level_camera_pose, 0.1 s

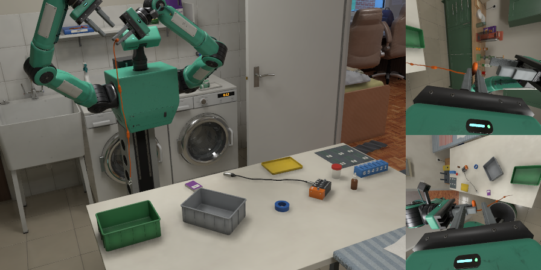R -355 197 1529, 63 77 9, -61 57 -56, 39. L -330 244 1561, -66 50 -56, -58 -81 -4, 9. Camera 953, -2 38 93, 100 5 0
R411549632563577509439557444039 L418561640434550444442419496009

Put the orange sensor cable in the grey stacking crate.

R412550632564576510440557444039 L418559640434549443443418496000
